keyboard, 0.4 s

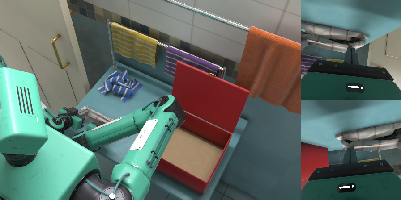R -184 1265 746, 44 57 69, -85 1 52, 1. L -313 1263 819, 44 57 70, -85 2 52, 2. Base. Camera 1328, -1 82 57, 100 1 0

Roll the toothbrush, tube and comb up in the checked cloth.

R> a2 f1 s2 i1 l1 x1 L> a1 f1 s2 i1 x2
